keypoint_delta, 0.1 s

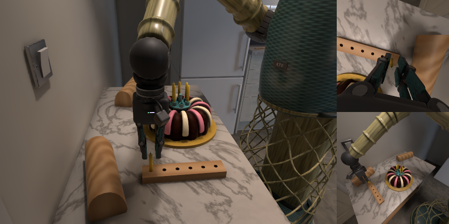R -39 345 464, -1 100 1, -99 -1 -12, 22. Base. Camera 462, 1 46 89, 100 -2 0

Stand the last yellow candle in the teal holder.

R500505501500499498500499498 B500500500
